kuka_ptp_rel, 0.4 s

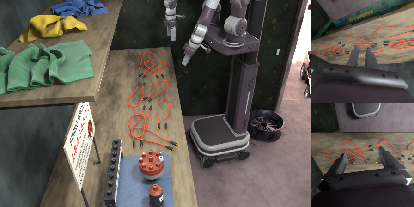R joints -12 11 17 115 1 37 12, 377 -119 1101, 0 1 -100, 0 100 1, 94. L joints 21 -5 44 112 51 26 -107, 384 232 1073, 30 -24 -92, 64 77 1, 24. Torso joints 817. Base. Camera 830 1633 1831, -14 -80 -58, -98 21 -6

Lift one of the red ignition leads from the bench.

R: PTP_REL {A1 0.05, A2 0.01, A3 0.00, A4 -0.01, A5 0.02, A6 0.00, A7 -0.06}
L: PTP_REL {A1 -0.06, A2 0.01, A3 -0.02, A4 0.01, A5 0.00, A6 -0.03, A7 0.05}
SET_base({forward 21.8, left 87.3, turn_left -1.70})
